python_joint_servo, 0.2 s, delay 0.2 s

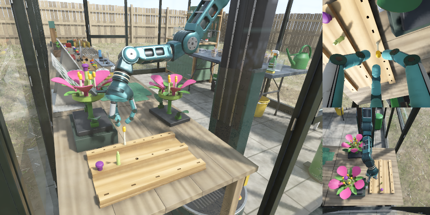R joints 3 31 57 27 -57 135, 611 11 143, -2 0 -100, -84 -55 1, 27, tips 0 -22 152, 19 11 153, -19 11 152. Torso joints 826. Base. Camera 875 646 509, -53 -74 -41, -83 56 4
arm.servo_j([0.059, 0.536, 1.001, 0.471, -1.002, 2.354])
arm.gripper.move(0.027)
arm.move_thumb(0.000, -0.022, 0.152)
arm.move_index(0.019, 0.011, 0.153)
arm.move_middle(-0.019, 0.011, 0.152)
torso.move(0.826)
base.move(0.000, 0.000, 0.000)

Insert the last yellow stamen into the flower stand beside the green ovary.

arm.servo_j([0.059, 0.562, 0.940, 0.480, -0.976, 2.337])
arm.gripper.move(0.028)
arm.move_index(0.019, 0.011, 0.152)
base.move(-0.003, 0.000, 0.000)
